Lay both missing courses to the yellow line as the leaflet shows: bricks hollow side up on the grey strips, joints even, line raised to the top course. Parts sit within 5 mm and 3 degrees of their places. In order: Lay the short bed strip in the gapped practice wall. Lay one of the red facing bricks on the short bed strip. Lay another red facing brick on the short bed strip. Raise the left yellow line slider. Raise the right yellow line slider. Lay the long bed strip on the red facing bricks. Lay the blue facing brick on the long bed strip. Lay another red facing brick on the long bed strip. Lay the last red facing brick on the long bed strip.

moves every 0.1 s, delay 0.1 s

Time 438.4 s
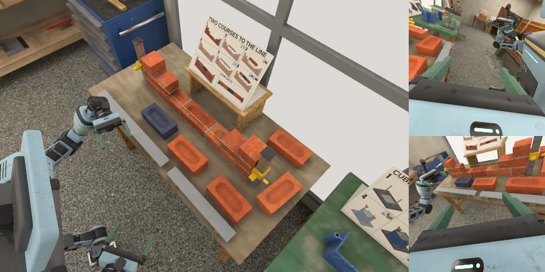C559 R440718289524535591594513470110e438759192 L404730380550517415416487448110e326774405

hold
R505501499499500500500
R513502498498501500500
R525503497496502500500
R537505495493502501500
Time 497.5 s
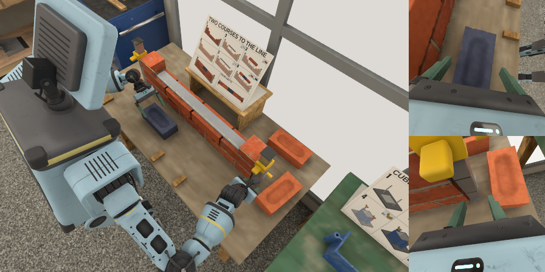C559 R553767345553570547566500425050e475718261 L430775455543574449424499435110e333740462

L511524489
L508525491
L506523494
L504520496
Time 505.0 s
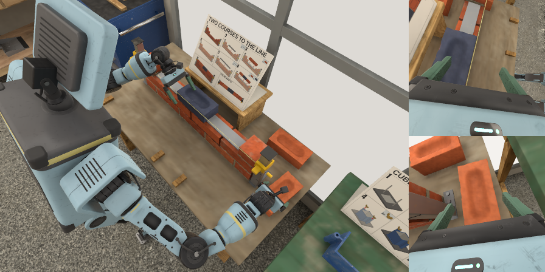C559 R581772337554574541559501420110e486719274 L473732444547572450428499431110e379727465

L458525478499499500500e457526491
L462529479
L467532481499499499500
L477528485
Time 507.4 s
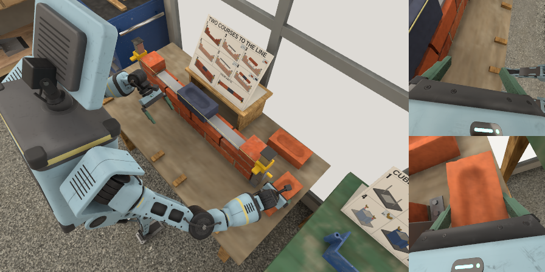C559 R590790344554574540559500419102e491726296 L448751430549571450429499429110e351743459

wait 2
R504493496
R507486491
R512478485
R517470482
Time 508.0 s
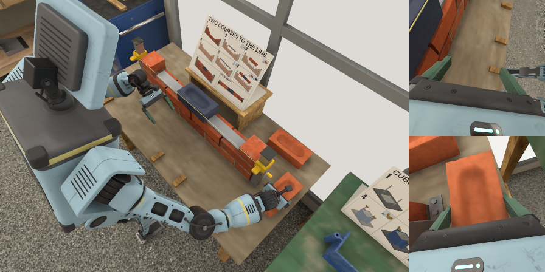C559 R592789340552576539560501420102e492725295 L448751430549571450429499429110e351743459

R513456486
R507452491
R502449496
R500444500
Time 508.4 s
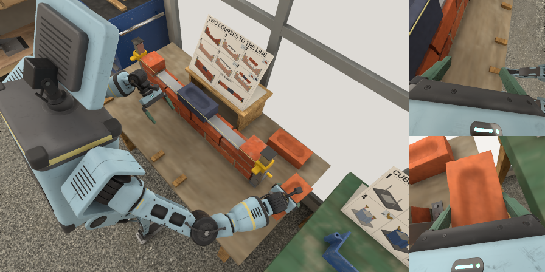C559 R595776336553575539559501419102e494720291 L448750430549571450429499429110e351742459

R500438502502499498500
R499436502502498498500
R499436503501497498500
R499435504501496498500
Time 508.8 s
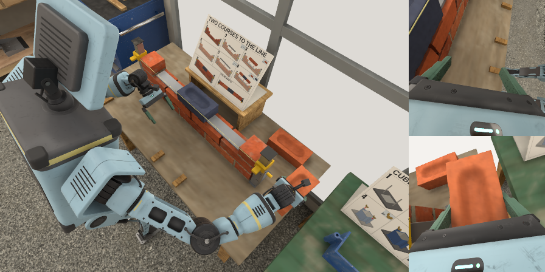C559 R595751337552575541561501421102e496710282 L448750430549571450429499429110e351743459

R497436506501495498500
R497436508502493498500
R496436511502491498500
R494437514502488498500
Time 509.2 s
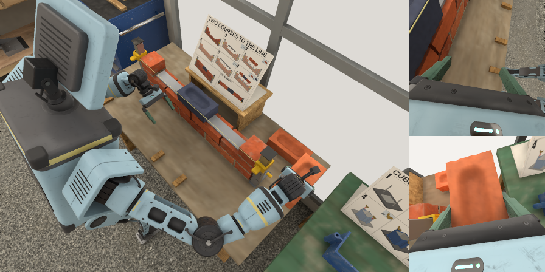C559 R594731339548575545568501426102e498704281 L448751430549571450429499429110e351743459

R492444517501485498500
R490451521501483498500
R487461524502483498500
R483467526502483498500
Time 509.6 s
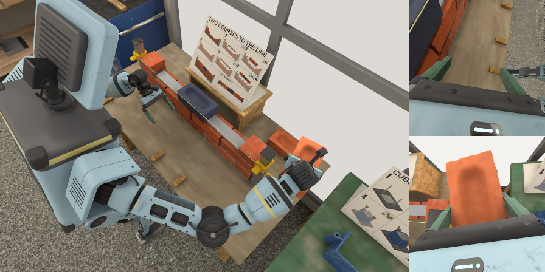C559 R591712347536575555583501444102e503697287 L448751430549571450429499429110e351743459

R480473527501482499500
R479475528501482499500e506496521
R477479529502483499500e505498521
R476483530502483499500e504497519
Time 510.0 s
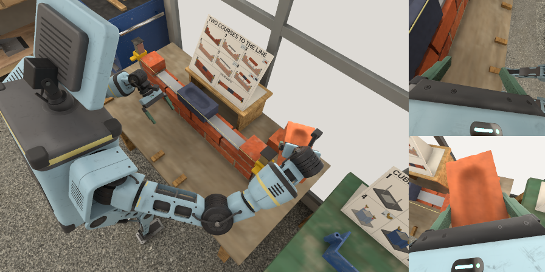C559 R583704359521575563595500468102e506694295 L448751430549571450429499429110e351743459

R475483530501482499500e503495520
R474487530500482500500e503495520
R472489531501482500500e502496519
R472489531502482500500e501496519
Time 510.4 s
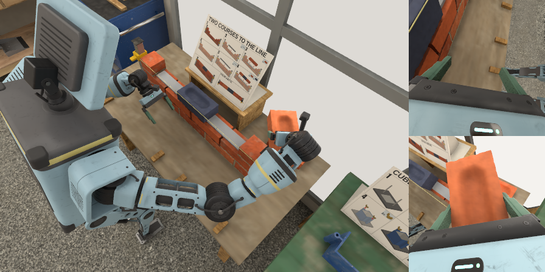C559 R573701373503575566600501495102e508693304 L448751430549571450429499429110e351743459

R471491531501482500500
R469496531500483500500
R467499532501483499500
R466503531502482499500
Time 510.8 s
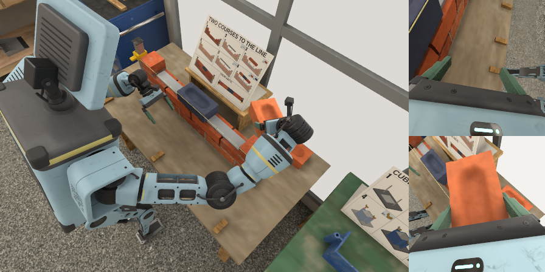C559 R560702389483575564597500525102e509693315 L448751430549571450429499429110e351743459

R463508531501482500500
R462512531500483500500
R461515530501484500500
R462518528501485501500
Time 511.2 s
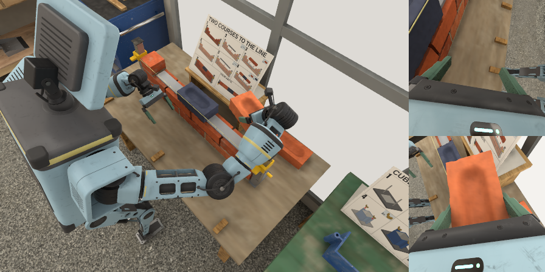C559 R544709403467575558587499549102e507697324 L448751430549571450429499429110e351743459

R464522525500487501500
R466522523500488500500
R473517517501491500500
R481510511501494500500
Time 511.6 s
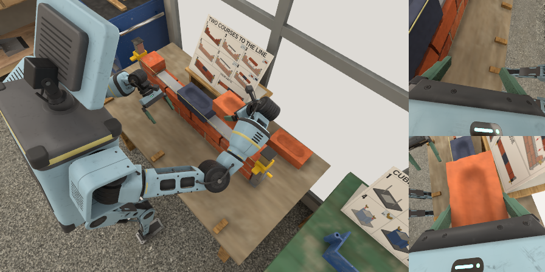C559 R531720413458575551578500563102e505702330 L448751430549571450429499429110e351743459

R491502503
hold
hold
hold
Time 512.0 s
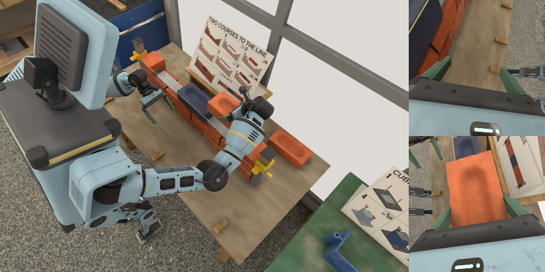C559 R528723415457575550575500566102e504705331 L448751430549571450429499429110e351743459

R500493499
R500493499501500501500
R500498499
R501507499
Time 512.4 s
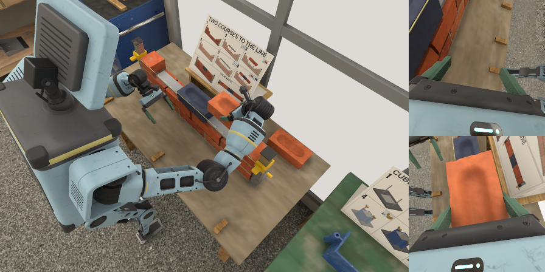C559 R528723415456574550575500566102e504705331 L448751430549571450429499429110e351743459

R501519499e494511503
R501529499e493515502
R499533499e494515499
R497532496500500500500e494514495
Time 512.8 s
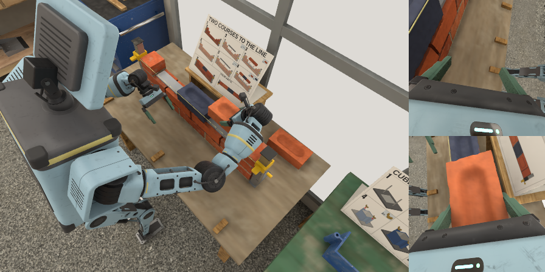C559 R529738416456574551575500566102e501711332 L448751430549571450429499429110e351743459

R494523493e495513491
R492513491e497511488
R493507492e498508490
R496504495e498504495
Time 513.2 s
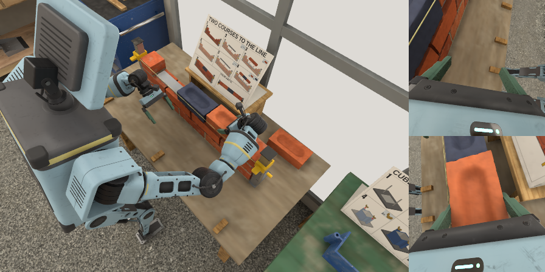C559 R526748413456575550575500566102e499717328 L448751430549571450429499429110e351743459

R499503498e499502499
R499504499e499502500
R499502499e500501499
Re500501499
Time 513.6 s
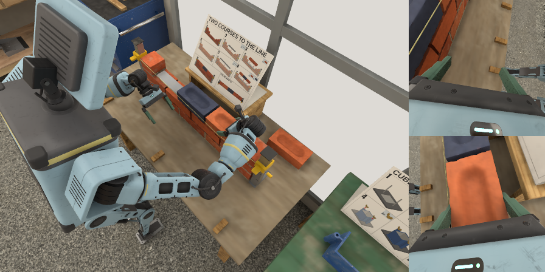C559 R526750413456574550575500566102e498717328 L448751430549571450429499429110e351742459

hold
hold
hold
R499507500500500500510
R499506500
